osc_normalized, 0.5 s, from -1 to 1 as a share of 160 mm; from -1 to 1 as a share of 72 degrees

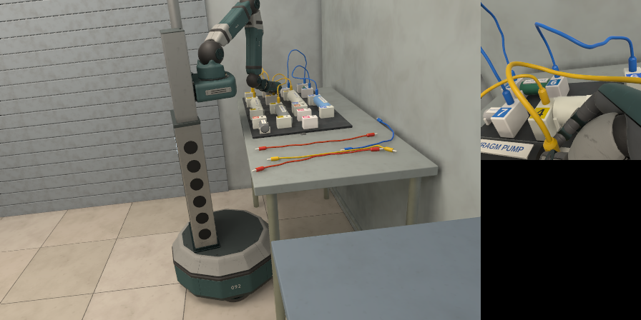R 425 309 882, 15 79 -59, 98 -20 -2, 0, tips 18 36 123, 16 59 125, 6 45 63. Base. Camera -168 -1700 1371, 16 91 -39, 97 -22 -10

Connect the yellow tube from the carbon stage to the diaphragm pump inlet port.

[0.006, -0.005, 0.052, 0.000, 0.000, 0.000, 1.00, 0.000, 0.000, 0.000, 0.000, 0.000, 0.000, 0.000, 0.000, 0.000, 0.000, 0.000, 0.000]
